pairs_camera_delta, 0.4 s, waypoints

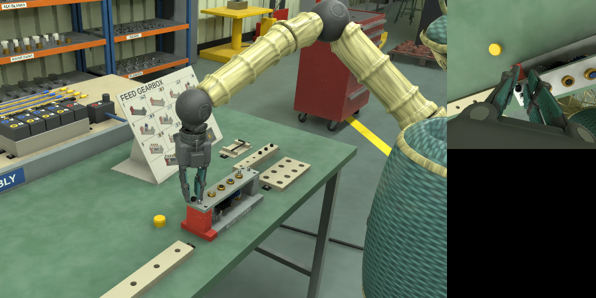R -81 108 1136, -5 90 44, 96 -9 27, 20. Base. Camera 1527, 4 -90 -44

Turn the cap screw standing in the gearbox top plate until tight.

position x=-14 y=+4 z=-10 rotation rx=+2.2 ry=-46.8 rz=-22.8 grip=+1 | base forward=+0 left=+0 turn_left=+0.0
